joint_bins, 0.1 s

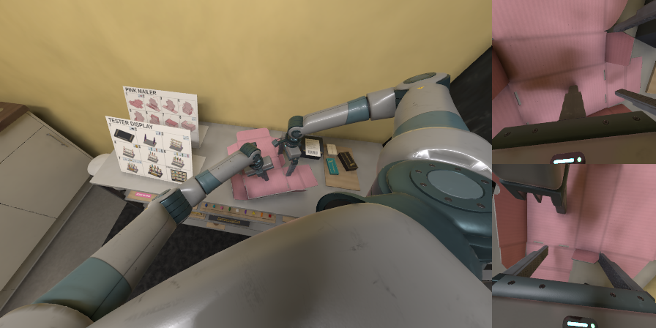R joints 72 66 -112 109 67 -57 -23, 452 -419 927, -1 0 -100, 97 -25 -1, 128. L joints 43 -14 -80 65 51 -70 58, 432 -304 885, -10 -35 -93, -25 -90 36, 0. Torso joints 941. Base. Head -26 57. Camera 116 -32 1655, 48 -23 -84, -44 -90 0

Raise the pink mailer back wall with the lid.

130 130 129 131 134 123 126 255 128 128 128 128 128 128 128 1 128 128 128 128 128 128
